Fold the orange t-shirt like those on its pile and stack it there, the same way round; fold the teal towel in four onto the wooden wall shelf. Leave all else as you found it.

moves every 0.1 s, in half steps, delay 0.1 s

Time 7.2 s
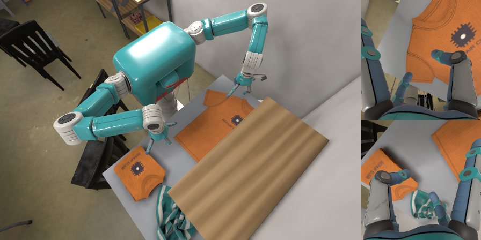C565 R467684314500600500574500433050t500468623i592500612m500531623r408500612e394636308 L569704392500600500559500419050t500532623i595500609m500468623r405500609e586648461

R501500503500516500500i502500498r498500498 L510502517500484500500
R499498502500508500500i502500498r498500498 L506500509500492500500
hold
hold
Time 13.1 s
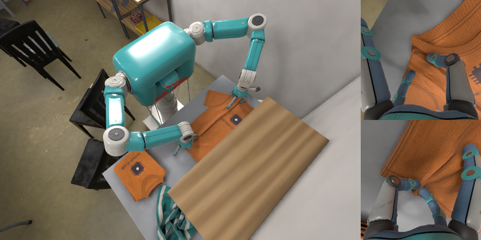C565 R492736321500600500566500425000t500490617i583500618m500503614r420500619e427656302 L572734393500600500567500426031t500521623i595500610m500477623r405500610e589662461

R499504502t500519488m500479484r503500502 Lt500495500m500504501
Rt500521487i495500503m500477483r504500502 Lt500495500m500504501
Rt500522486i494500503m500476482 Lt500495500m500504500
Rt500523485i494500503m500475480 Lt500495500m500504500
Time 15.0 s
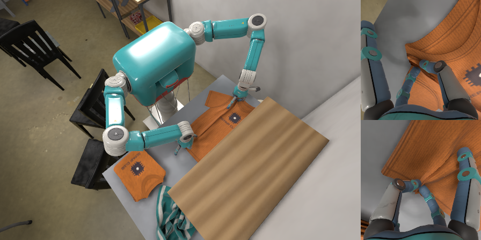C565 R492735321500600500567500425000t500492621i577500621m500505619r424500622e427655302 L572734393500600500567500426002t500506623i588500615m500490622r412500615e589662461

Li497500502r503500502
L501506503i497500502r503500502
hold
L501504503i499500500
Lr500500499
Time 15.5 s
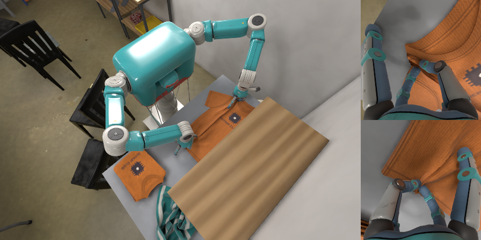C565 R492735321500600500567500425000t500492621i577500621m500505619r424500622e427655302 L572734393500600500567500426002t500506623i582500619m500490622r418500619e589662461

Li499500500r499500499
Li497500502r501500500
Li496500502r504500502
hold
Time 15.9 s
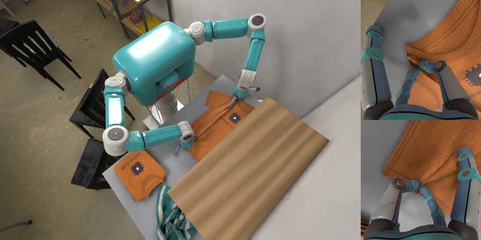C565 R492735321500600500567500425000t500492621i577500621m500505619r424500622e427655302 L572734393500600500567500426002t500506623i580500620m500490622r419500619e589662461

Li499500500r504500502
Li498500500r503500501
Li498500501r503500501
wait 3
R497498501 L499498504
R496490502 L497492505
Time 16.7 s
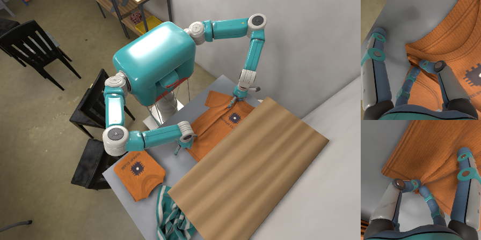C565 R492735321500600500567500425000t500492621i577500621m500505619r424500622e427655302 L572734393500600500567500426002t500506623i576500622m500490622r424500622e589662461

R496480502 L497482505
R495470504 L496470507
R496464507 L496464507
R494462508 L496464507
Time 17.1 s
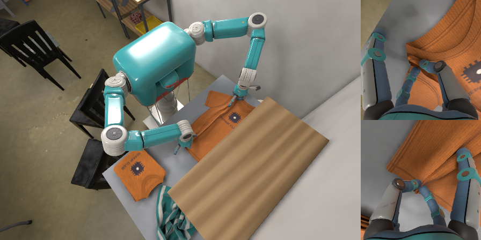C565 R491731321500600500566500425000t500492621i576500622m500504619r424500622e425653302 L571730394500600500567500426002t500506623i576500622m500490623r424500622e589659462

R494464505 L496466507
R494468505 L494468505
R497474505 L494474505
R498478503 L497482505
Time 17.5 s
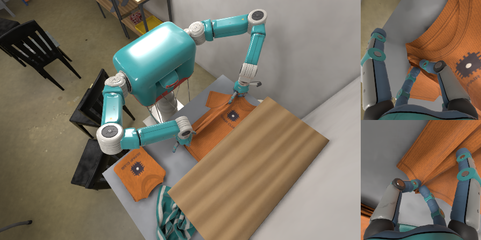C565 R490725322500600500566500425000t500492621i576500622m500504619r424500622e424650303 L570724394500600500567500426002t500506623i576500622m500490623r424500622e588657464

L501488503
L499494502
hold
hold
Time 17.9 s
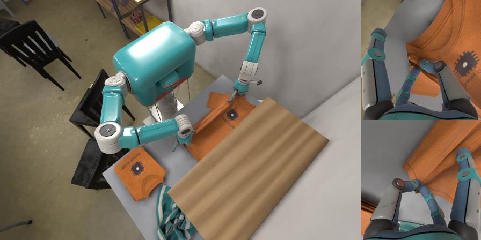C565 R490722323500600500566500425000t500492621i576500622m500504619r424500622e423649303 L570722395500600500567500426002t500506623i576500622m500490623r424500622e588656464

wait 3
R494486505 L497486505
R490474510 L492474509
R487462515 L487462513
R483454518 L483454518
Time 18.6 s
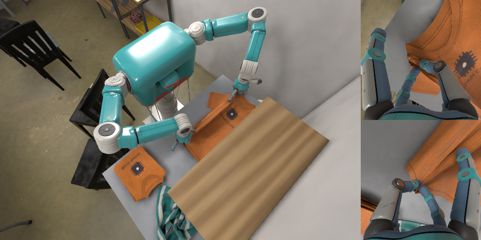C565 R489720323500600500567500425000t500492621i576500622m500504619r424500622e422648303 L569720396500600500567500426002t500506623i576500622m500490623r424500622e588655465

R482446519e482466509 L482448519
R481444521 L481442521
R480442523 L480442523
R480442523 L480442523
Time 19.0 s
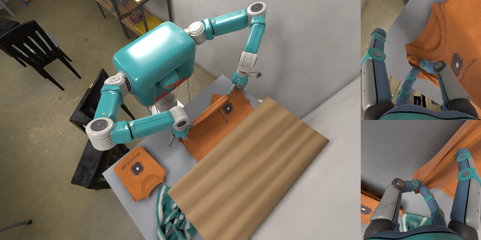C565 R485708328500600500567500425000t500492621i576500622m500504619r424500622e417640305 L566708400500600500567500426002t500506623i576500622m500490623r424500622e586649470

R480442523 L479442520
R480444523 L480442523e489472517
R480442523 L480442523e488470518
R480442523 L480442523
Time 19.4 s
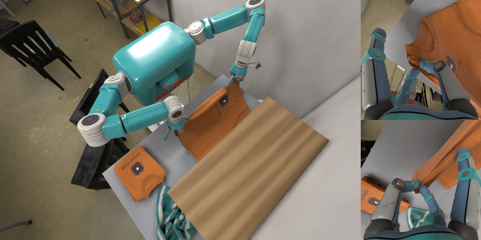C565 R482698332500600500566500425000t500492622i576500622m500504619r424500622e414636307 L562698404500600500567500426002t500506623i576500622m500490623r424500622e585645473

R480442523 L478442521
R480444523 L481442521
R480444523 L481442521
R480442523 L480444523
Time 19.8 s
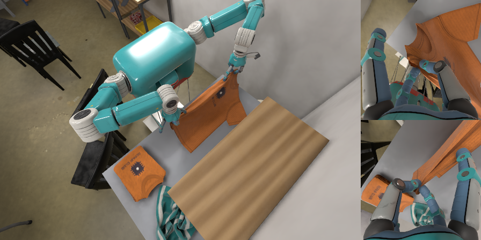C565 R477685337500600500566500425000t500492621i576500622m500504619r424500622e410630310 L558684409500600500567500426002t500506623i576500622m500490623r424500622e582639477

R478442521e482474516 L478444521
R478442521e483474518 L478442521
R479444524e484476516 L480442523
R479444524 L480442523
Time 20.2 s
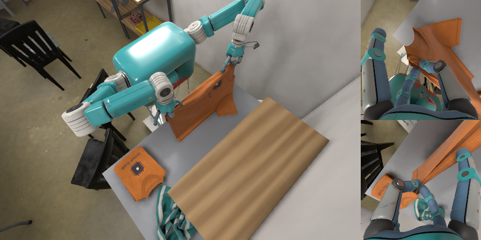C565 R473673342500600500566500425000t500492621i576500622m500504619r424500622e406624314 L553673413501600500567500426002t500506623i576500622m500490623r424500622e580635479

R480444523 L480444523
R480442523 L479444524
R480442523 L479442524499500502500
R479444524 L478442521
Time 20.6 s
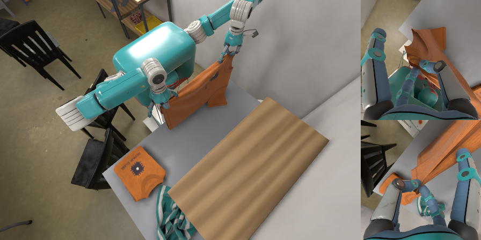C565 R470662346500600500566500425000t500492621i576500622m500504619r424500622e405621316 L550662418501600500567500426002t500506623i576500622m500490623r424500622e578632480

R479444524 L478444521
R478444521 L479444524
R480444523 L479444524e483476503
R479444524 L479444524e483474503
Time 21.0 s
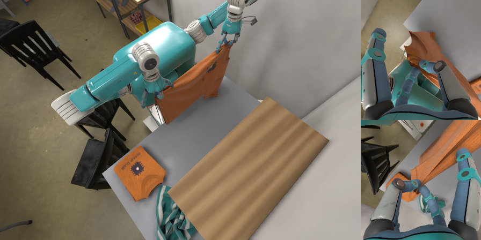C565 R465651350500600500566500425000t500492621i576500622m500504619r424500622e403617319 L546651422500600500567500426002t500506623i576500622m500490623r424500622e576629480

R480446523 L480446523e478472507
R482452519 L482452519e470466519
R484462516 L484462516e468468522
R488470511 L488470514e475474519
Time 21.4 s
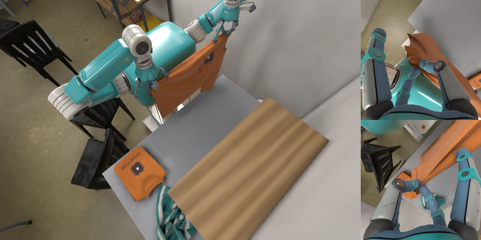C565 R461640355500600500566500425000t500492622i576500622m500504619r424500622e403613323 L542640427500600500567500426002t500506623i576500622m500490623r424500622e571622482

R493484507500498500500 L494482508e488488511
Le497496505
hold
R500498500
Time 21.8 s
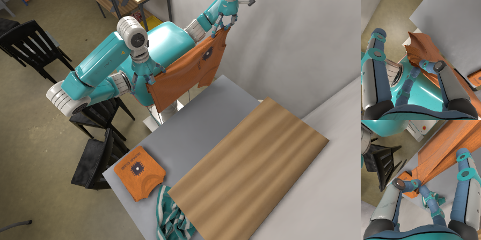C565 R460636357500600500567500426000t500492622i576500622m500504619r424500622e402612324 L540636428500600500567500426002t500506623i576500622m500490623r424500622e568619485

hold
hold
hold
hold
